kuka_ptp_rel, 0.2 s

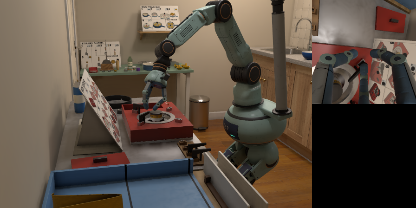R joints -16 18 95 22 30 23, 564 222 164, 39 35 -85, 87 -45 21, 30, tips 0 -23 146, 20 11 147, -20 11 146. Torso joints 180. Base. Camera 917 1371 535, -30 -91 -29, -95 31 0

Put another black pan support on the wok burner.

PTP_REL {A1 -4.46, A2 0.48, A3 -2.07, A4 -9.28, A5 3.71, A6 -2.51}
